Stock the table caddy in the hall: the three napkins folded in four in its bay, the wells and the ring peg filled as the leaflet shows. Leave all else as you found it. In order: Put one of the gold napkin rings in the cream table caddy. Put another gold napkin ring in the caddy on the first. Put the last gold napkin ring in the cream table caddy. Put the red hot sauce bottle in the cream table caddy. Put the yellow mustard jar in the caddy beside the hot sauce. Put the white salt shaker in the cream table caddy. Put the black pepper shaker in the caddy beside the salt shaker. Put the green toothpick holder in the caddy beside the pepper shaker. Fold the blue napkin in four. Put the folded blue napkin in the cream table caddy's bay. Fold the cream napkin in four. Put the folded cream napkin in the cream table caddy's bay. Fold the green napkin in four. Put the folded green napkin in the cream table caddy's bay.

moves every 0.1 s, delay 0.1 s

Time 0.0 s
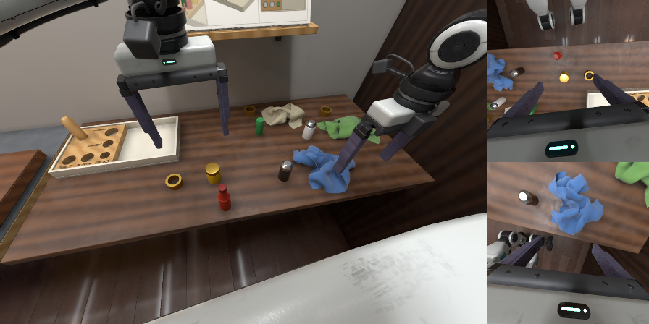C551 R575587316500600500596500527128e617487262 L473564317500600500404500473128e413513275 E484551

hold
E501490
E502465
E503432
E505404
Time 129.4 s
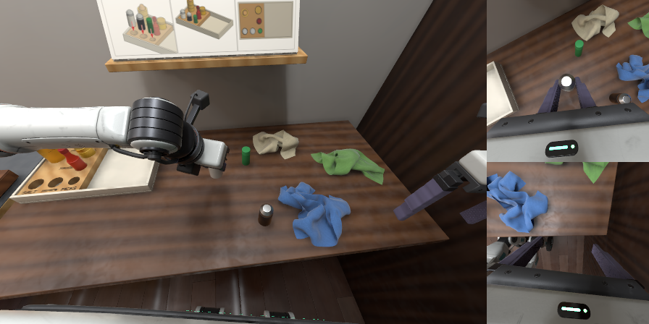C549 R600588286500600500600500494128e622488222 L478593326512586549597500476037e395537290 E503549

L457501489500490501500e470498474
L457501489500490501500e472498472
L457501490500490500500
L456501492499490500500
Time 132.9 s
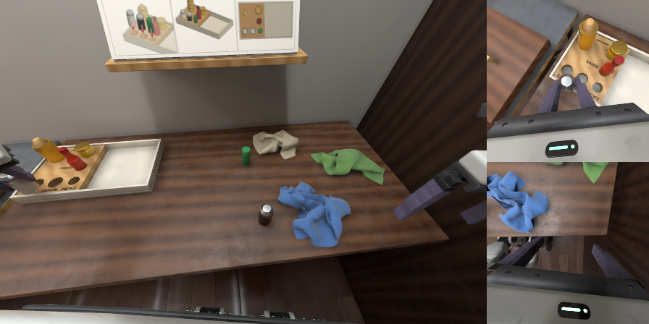C549 R600588286501600500600499494128e622488222 L343601319465587535571500570037e361533221 E503549

L494502506
L490503510
L485504513
L484505515
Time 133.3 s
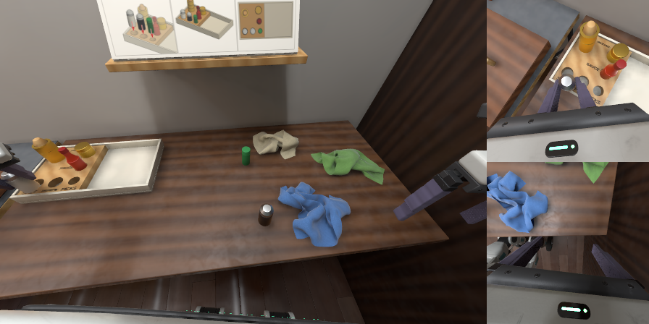C549 R600588286501600500600499494128e622488222 L339603322465587535571500570037e361533225 E503549

L485506514
L489506510
L494506506
L497504503
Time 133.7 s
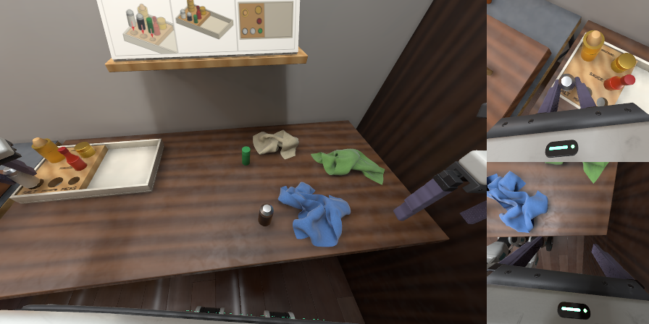C549 R600588286501600500600499494128e622488222 L334605327465587535571500570037e361534230 E503549

L499502501
hold
L500500500500501499500
L500499500
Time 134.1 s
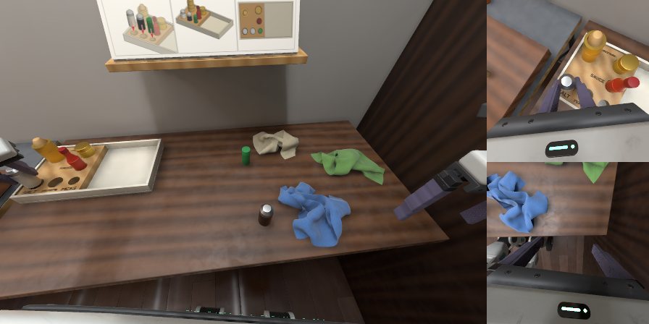C549 R600588286501600500600499494128e622488222 L333607328465587535571500570037e361534230 E503549

hold
hold
hold
L501500500
L501501500
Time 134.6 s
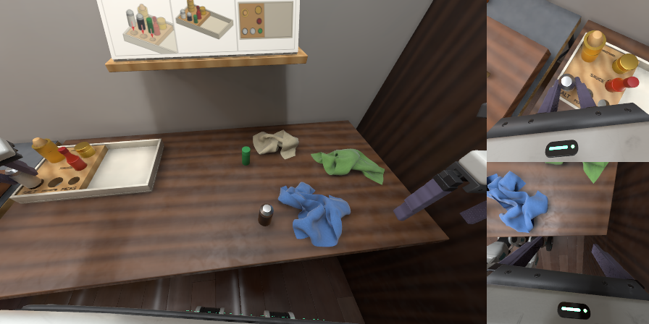C549 R600588286501600500600499494128e622488222 L333606328466587536572499570037e361534230 E503549

L500502500500499501500
L500502500
L501503500
L500503500
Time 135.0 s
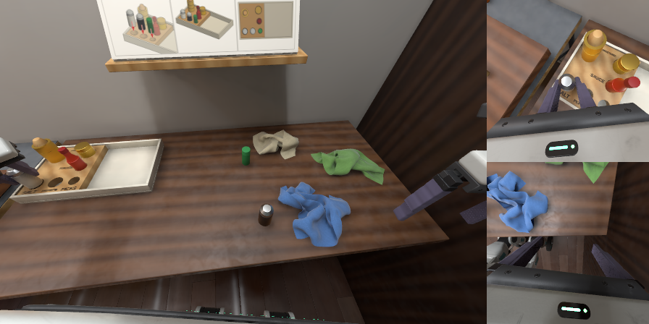C549 R600588286501600500600499494128e622488222 L334608328465587535571500570037e361534231 E503549

L500504500
L500504500
L500504500
L500504500
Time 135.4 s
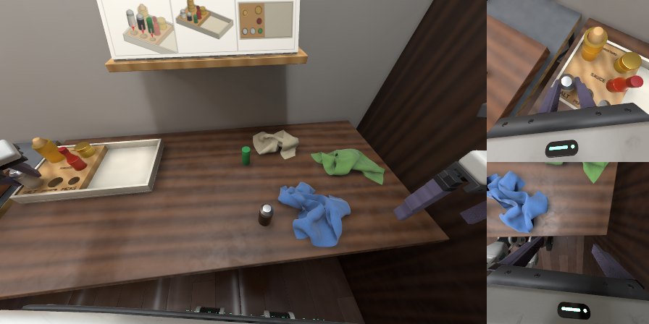C549 R600588286501600500600499494128e622488222 L334609328465587535571500570037e361534231 E503549

L500504500
L500503500
L500503500
L500504500
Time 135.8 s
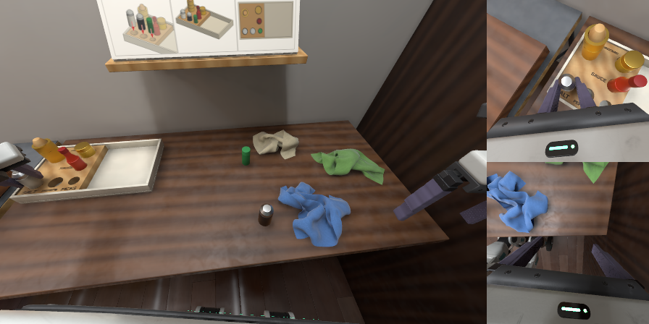C549 R600588286501600500600499494128e622488222 L334611328465587535571500570037e361534232 E503549

L500504500
L500503500
L500503500
L500504500
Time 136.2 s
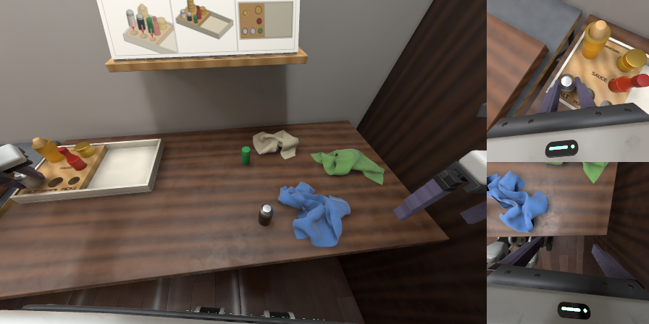C549 R600588286501600500600499494128e622488222 L334613328465587535571500570037e361535232 E503549

L500504500
L500504500
L500505500
L500500500
hold
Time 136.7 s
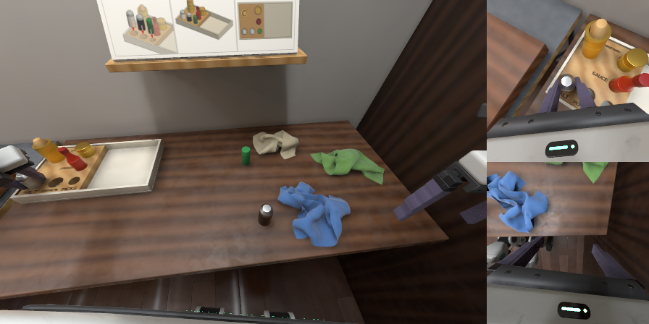C549 R600588286500600500600500494128e622488222 L333614329465586536571500570037e361535233 E503549

hold
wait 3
L500501500500500500513
hold
hold
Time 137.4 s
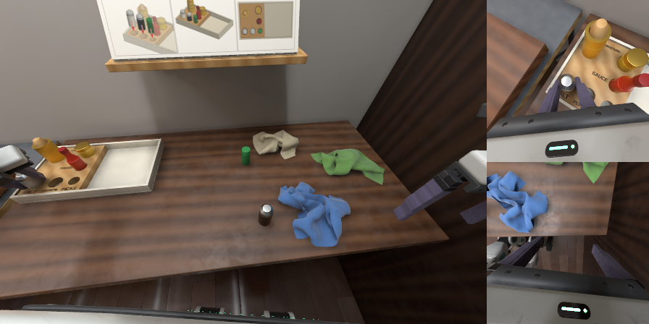C549 R600588286500600500600500494128e622488222 L333613328465587535571500570037e361535232 E503549

hold
hold
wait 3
L502494498
L504487496
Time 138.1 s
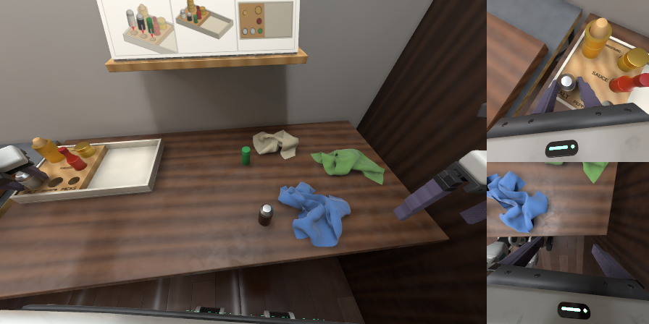C549 R600588286501600500600499494128e622488222 L334614328465587535571500570050e361535232 E503549

L506478494
L510473492500501500504
L518473492500502500500
L525477492499503499507
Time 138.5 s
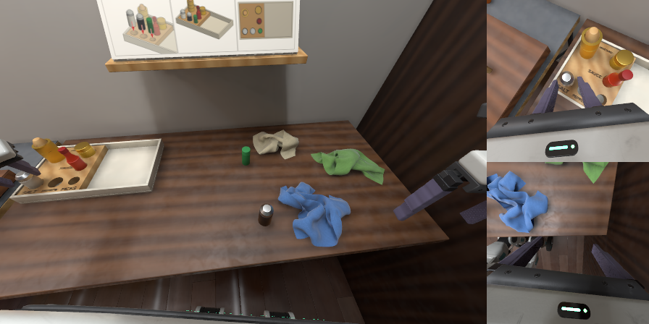C549 R600588286501600500600499494128e622488222 L337603325465586536572500570050e361533228 E503549

L533486494498506499500
L540493496498508499510
L542497497498508498500
L543499497497509498503
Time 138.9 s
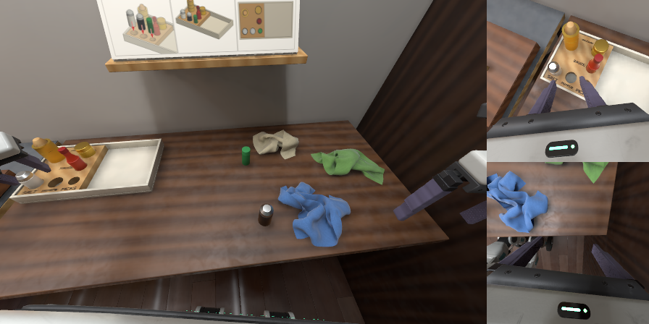C549 R600588286501600500600499494128e622488222 L353597323469588538578500563060e361532224 E503549

L544499498497509498500
L545498497498509498503
L545498497498509498500
L544498497498509498500
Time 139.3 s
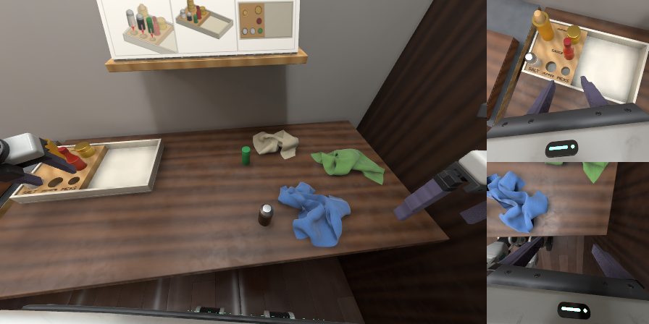C549 R600588286501600500600499494128e622488222 L373597321477589538586501551066e361532225 E503549

L544499498498509498500
L544499498498509498500
L544499499498510499500
L544500499498511500500
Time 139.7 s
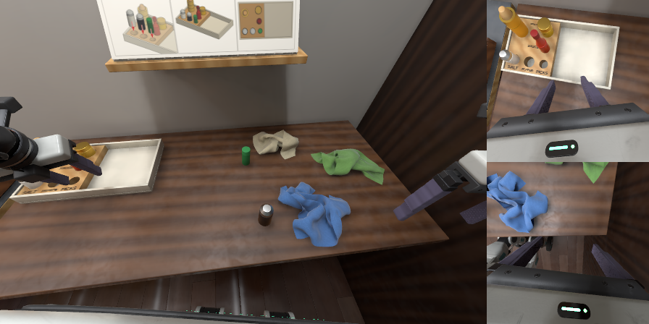C549 R600588286501600500600499494128e622488222 L392596320484591538592500539066e361533231 E503549

L544501499499511500500
L544500500499511499500
Re500500500 L544500500499511499500e505501527
L544501499499511500500
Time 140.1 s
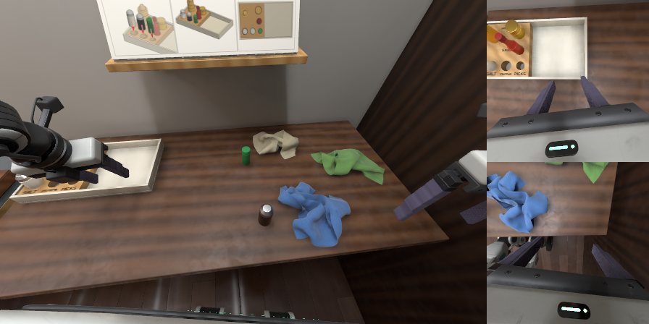C549 R600588286501600500600499494128e622488222 L412596320491592539597500523066e363535241 E503549

L544500500500511500500
L545500499499511499500
L544500499499511499500
L544500500499511499500
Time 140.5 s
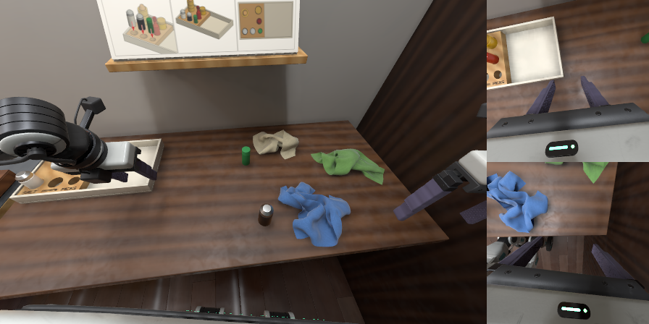C549 R600588286501600500600499494128e622488222 L432596319497592539600501506066e367536255 E503549

L544500500499511500500
L544500499499511500500
L544500497500511499500e522499531
L544501495500511499500
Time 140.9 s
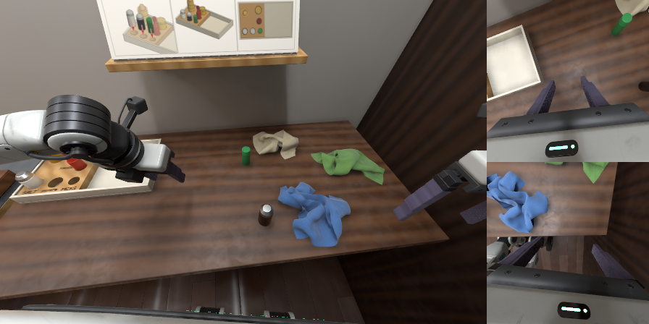C549 R600588286501600500600499494128e622488222 L454596318505593538599500487066e378537274 E503549

L543500493500511500500
L542500491500511500500
L542501488500511499500
L543501487500511499500
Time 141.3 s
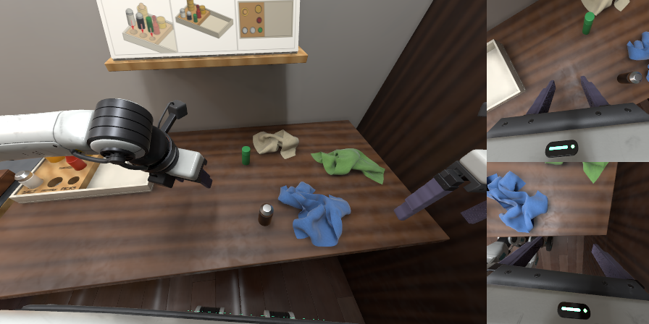C549 R600588286501600500600499494128e622488221 L473596314511593536595500470066e391538287 E503549

L542501487500510500500
L542501487500510500500
L542501487500511499500e536498518
L542502486500511499500
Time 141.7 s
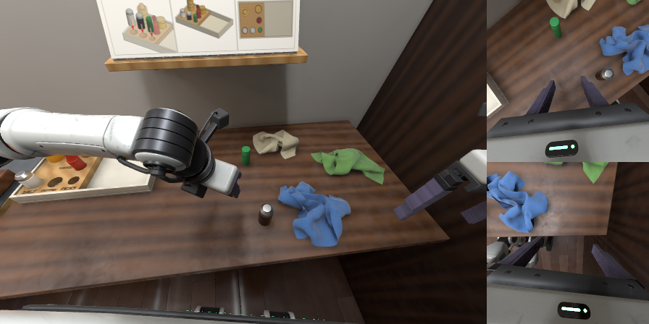C549 R600588286501600500600499494128e622488221 L489596309515593534590501457066e403539294 E503549

L541504487500509499500
L539508488499507500500
L535513490500504500500
L530515492500502499500
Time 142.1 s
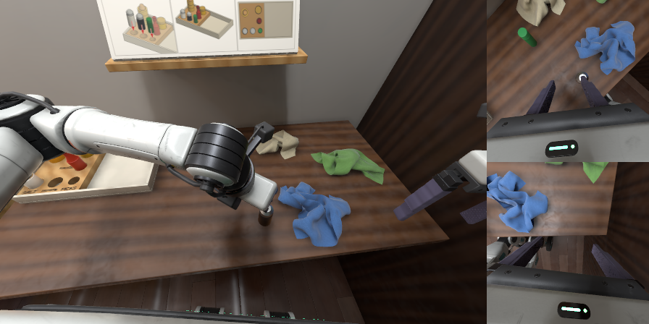C549 R600588286501600500600499494128e622488222 L507599303519593532584501446066e419540301 E503549

L522513494
L514509496
hold
L501501500
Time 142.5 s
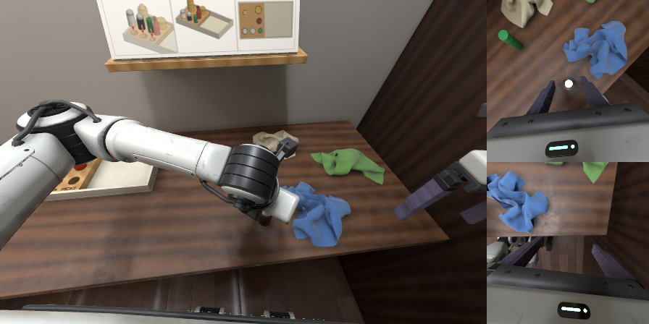C549 R600588286501600500600499494128e622488222 L516605301520593531584500446066e430544302 E503549

hold
hold
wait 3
L500503500
L500507500
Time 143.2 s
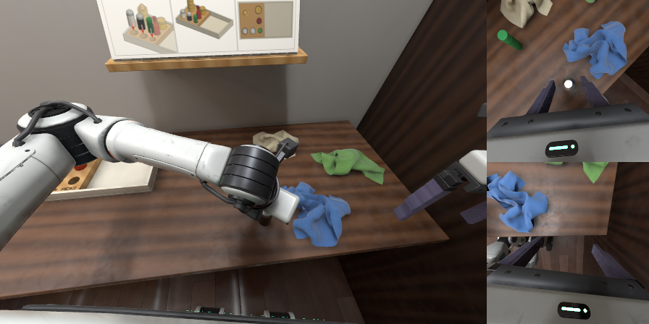C549 R600588286501600500600499494128e622488222 L516605301521593531584500446066e430544302 E503549

L500512500
L500516500500501500500
L499518499
L499517499
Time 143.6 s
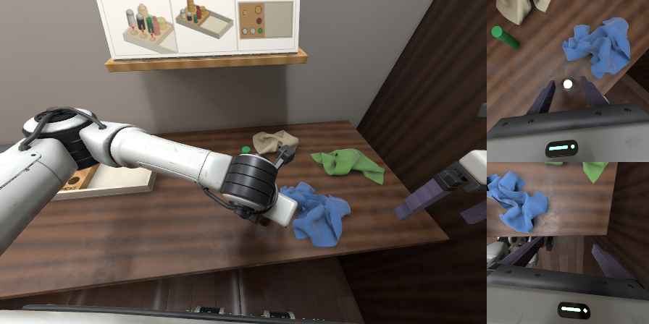C549 R600588286500600500600500494128e622488222 L516610301521593531584500445066e430547302 E503549

L500513500
L500508500
L500504500
hold
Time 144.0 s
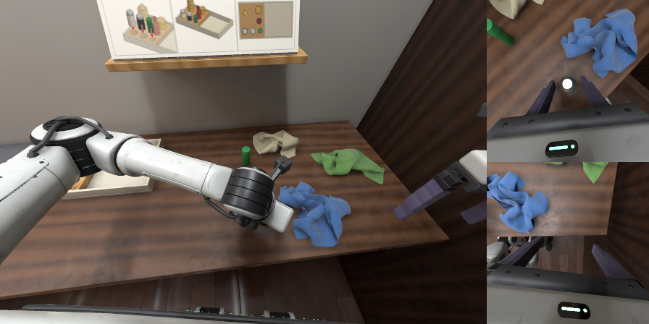C549 R600588286500600500600500494128e622488222 L516615301521593531583500445066e430550301 E503549

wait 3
L500500500500500500460
L500500500500500500460
L500500500500500501460
hold
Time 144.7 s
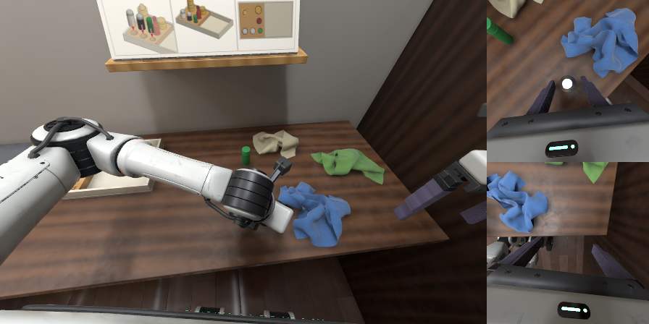C549 R600588286501600500600499494128e622488222 L516616301520593531583500445045e430550301 E503549

L500500500500500500473
hold
hold
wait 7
L500494500
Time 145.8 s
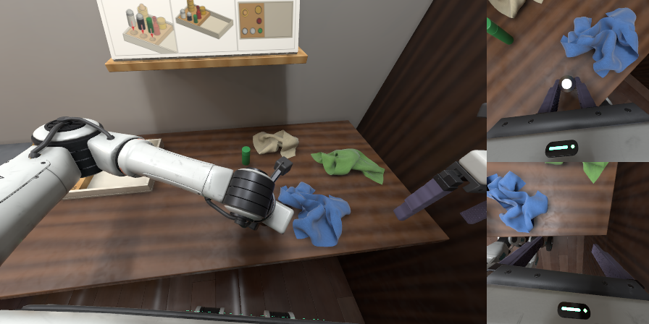C549 R600588286501600500600499494128e622488222 L516616301520593531583500445036e430550301 E503549

L499486500
L498477501
L494471502500499500500e496482502
L485474505500496500500e486481501
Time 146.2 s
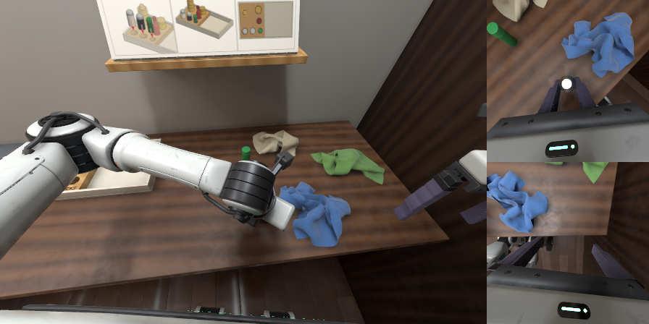C549 R600588286500600500600500494128e622488222 L515610301520593531583500445036e429547302 E503549

L475481508500494500500e477486498
L466489510500493500500
L460494512500491500500
L458497514500490500500
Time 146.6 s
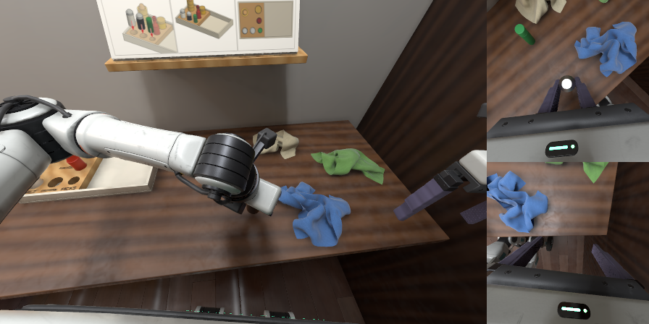C549 R600588286500600500600500494128e622488221 L505601304518593533587500452036e420541301 E503549

L457498514500491501500
L457497513500491501500
L457497513500490501500
L457498513500490501500
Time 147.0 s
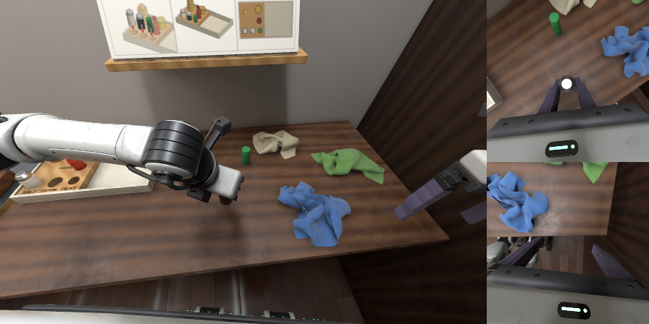C549 R600588286500600500600500494128e622488221 L486600310513593535594500465036e402541294 E503549

L458498512500491500500
L458497512500490500500e469493475
L457497511500490501500
L456498509500489501500
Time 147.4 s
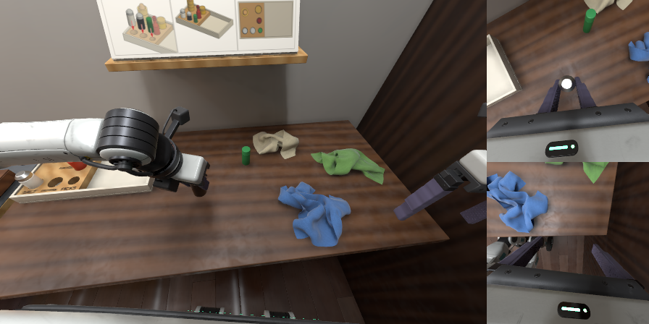C549 R600588286500600500600500494128e622488221 L467599316508593536598500479036e387539283 E503549

L455499505500488500500
L455500502500487500500
L455501501500486501500
L455501501500485501500
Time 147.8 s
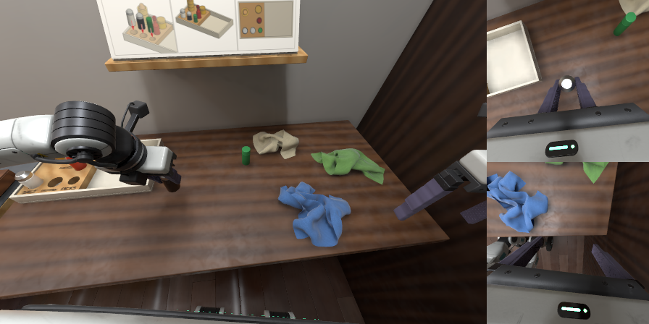C549 R600588286500600500600500494128e622488221 L447598319501593537600500497036e375538269 E503549

L455500500500485500500
L455500500500485500500
L455501500500486501500
L455501500500486501500
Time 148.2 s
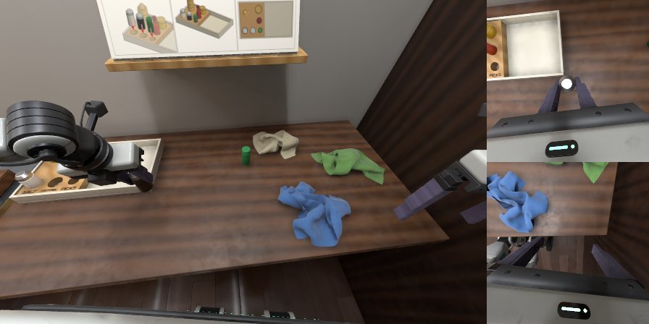C549 R600588286500600500600500494128e622488222 L427599319493593537598500520036e367537256 E503549

L455500499500486500500
L455500499500485500500
L455500500500485501500
L455501500500486501500
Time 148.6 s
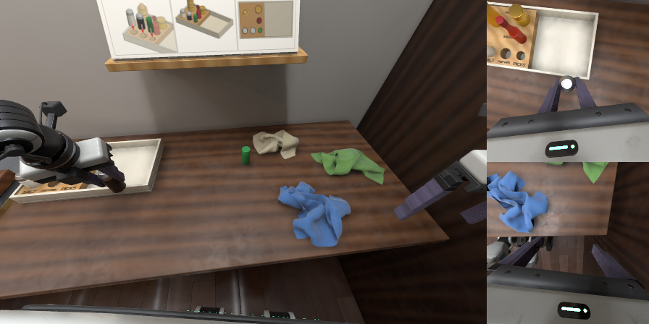C549 R600588286500600500600500494128e622488222 L404599319484593533590500543036e363535241 E503549

L455501499500486501500
L455501500500485500500
L455501502501485500500
L455502504501485501500
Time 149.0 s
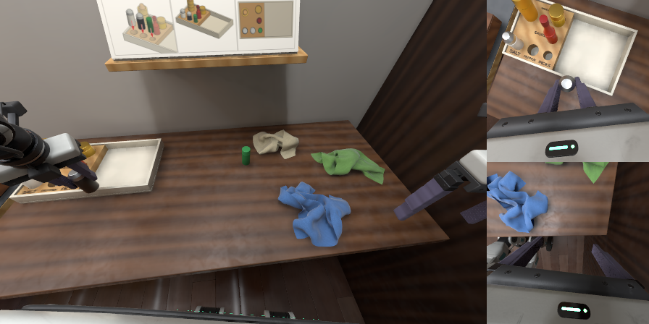C549 R600588286500600500600500494128e622488222 L386600319478593529580500560036e362534235 E503549

L456503505500485501500
L459503505500485501500
L464503505500487501500
L473502504500490500500
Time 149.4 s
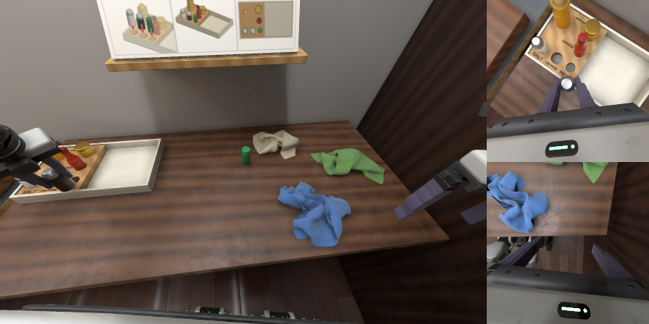C549 R600588286500600500600500494128e622488221 L367601321471593524564500577036e362534234 E503549

L482501502500494500500
L492500501501497501500
L498500500
hold
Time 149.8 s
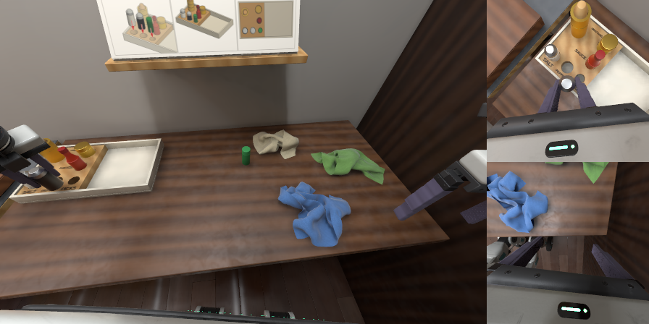C549 R600588286501600500600499494128e622488221 L359602322469593521555500583036e362534235 E503549

hold
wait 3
L497500503
L493501505
L488502509
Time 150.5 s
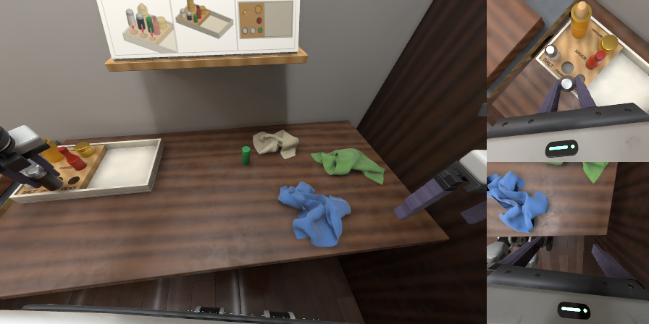C549 R600588286501600500600499494128e622488222 L358602323468593521555500583036e362534236 E503549

L484503512500500500500
L483505513
L484505512
L488505508
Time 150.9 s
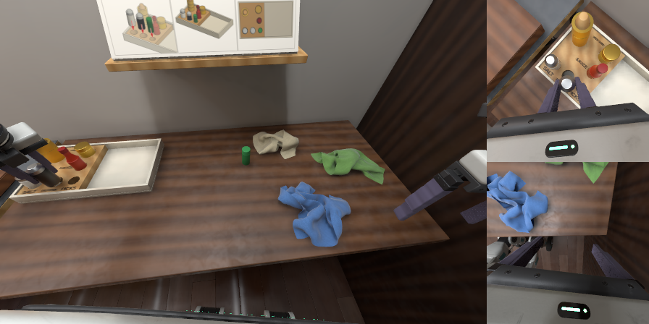C549 R600588286501600500600499494128e622488221 L352603327469593520555500583036e362535239 E503549

L493505505
L497504502
L500502500
L500501500
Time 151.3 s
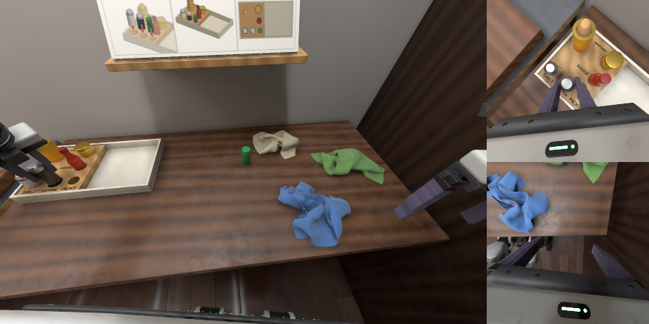C549 R600588286501600500600499494128e622488221 L348606330469593521555500583036e363536241 E503549

hold
L500500500499500500500
hold
hold
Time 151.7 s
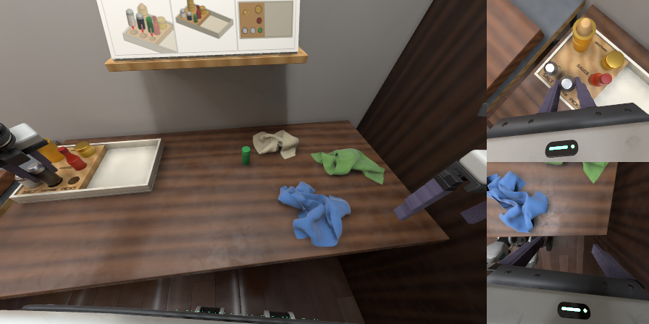C549 R600588286501600500600499494128e622488222 L348606330469593520555501583036e363536242 E503549

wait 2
L500500500
L500501500
L500503499501500500500
L500504499
L500503499
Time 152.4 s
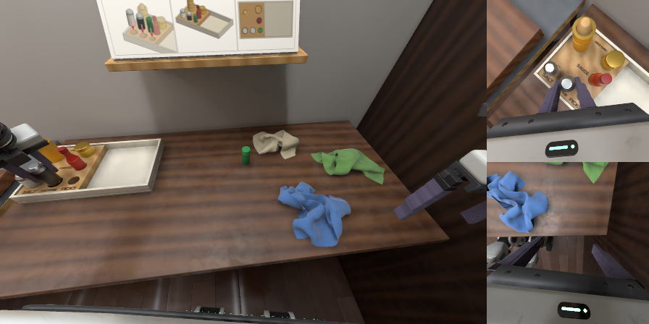C549 R600588286501600500600499494128e622488221 L348607330469593520555500583036e363536242 E503549

L500503500
L500504500
L500504500
L500504500
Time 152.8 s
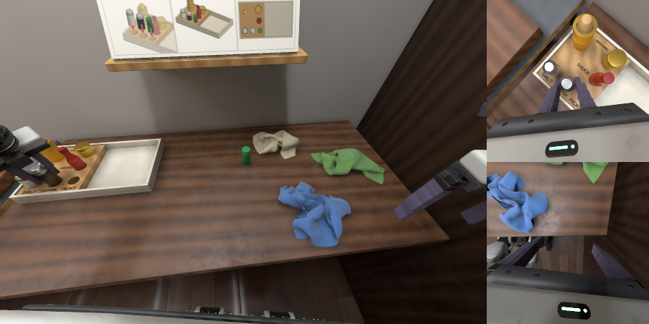C549 R600588286501600500600499494128e622488221 L348609330469593521555500583036e363537241 E503549

L500504500
L500504500
L500504500
L500503500
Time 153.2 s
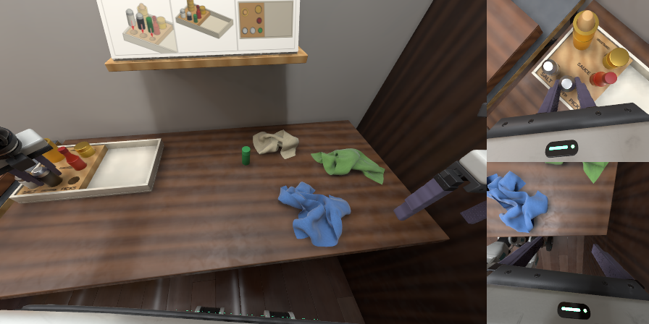C549 R600588286501600500600499494128e622488221 L348610330469593521555500583036e363537242 E503549

L501503500
L501504500
L500504500
L500504500
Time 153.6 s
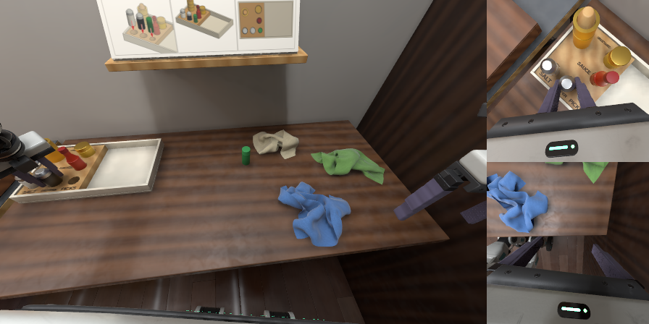C549 R600588286501600500600499494128e622488222 L348612330469593521555500583036e363537242 E503549

L500504500
L500503500
L500504500
L500505500
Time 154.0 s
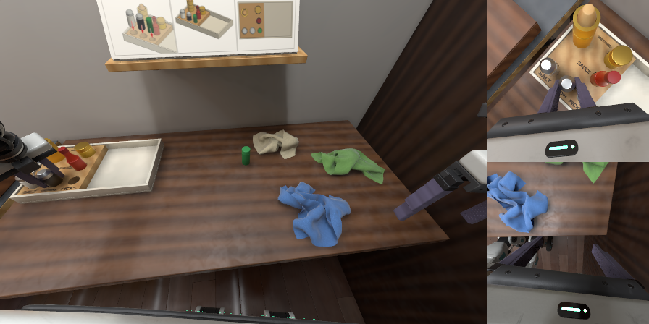C549 R600588286500600500600500494128e622488222 L348613330468593521555500583036e363537242 E503549

L500500500
hold
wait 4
L500501500500500500511
hold
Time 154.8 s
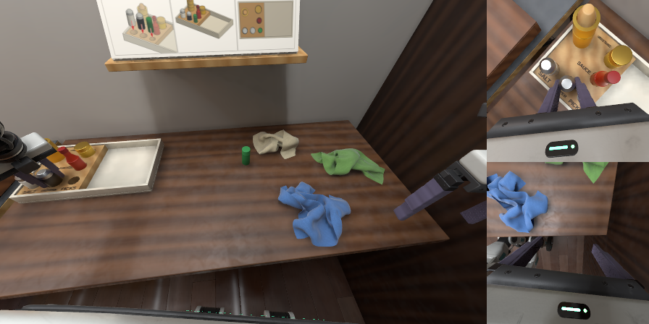C549 R600588286500600500600500494128e622488222 L348613330469593521555500583036e363537242 E503549

hold
hold
hold
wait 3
L502494498
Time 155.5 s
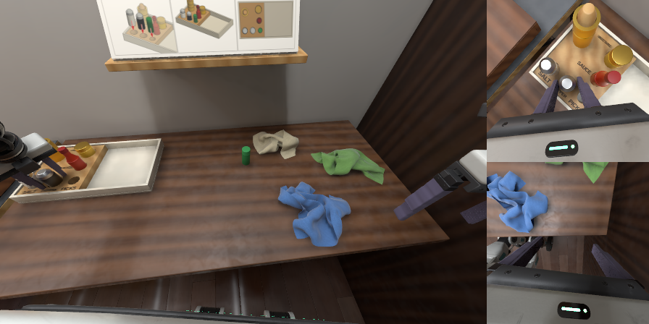C549 R600588286501600500600499494128e622488222 L348613330469593521555500583047e363537242 E503549

L505487497
L509478495500501500500
L513473493500502500504
L520475492500504500500
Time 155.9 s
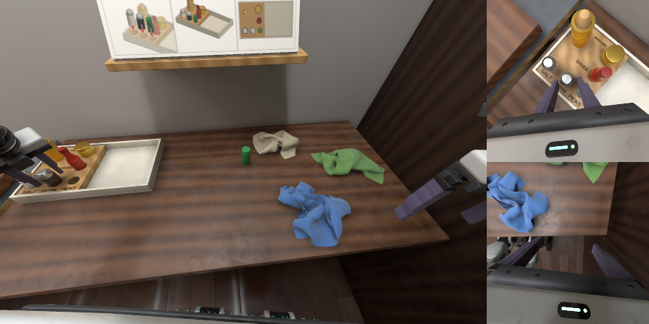C549 R600588286501600500600499494128e622488222 L352605328469593521557500582047e362536239 E503549

L527481492501508501507
L533488493501512501500
L537495493501514501509
L539499494501515501500
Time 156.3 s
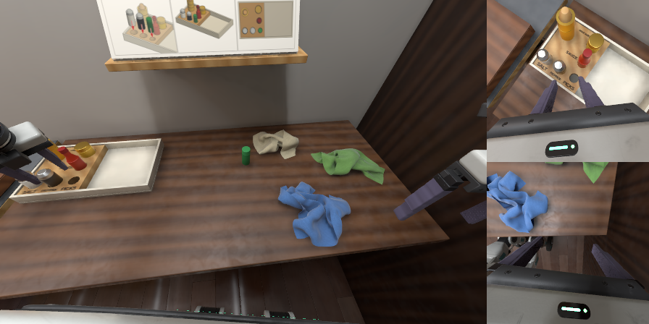C549 R600588286501600500600499494128e622488222 L364599325471592527567500574058e362534235 E503549

L539499494501516501500
L540499494501516501500
L541500494501516501500
L541500496501515500500
